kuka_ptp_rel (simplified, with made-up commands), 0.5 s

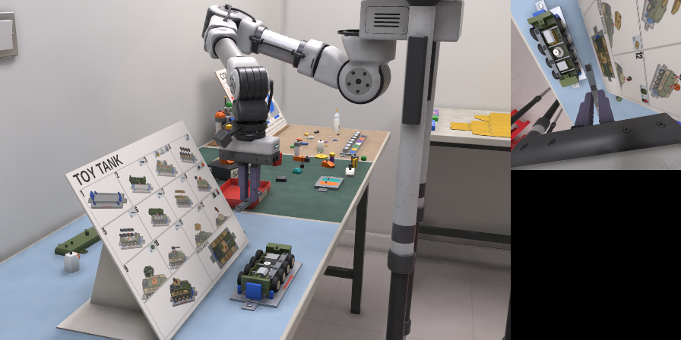R joints 3 108 -94 132 -79 75 40, 404 315 135, 0 0 -100, 100 -5 0, 10. Torso joints 658. Base. Camera 5 1373 520, 33 -90 -28, -94 -34 1

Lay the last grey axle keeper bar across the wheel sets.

PTP_REL {A1 -17.37, A2 -4.94, A3 -7.38, A4 -11.33, A5 -5.09, A6 -1.97, A7 2.47}
GRIP(7.5)
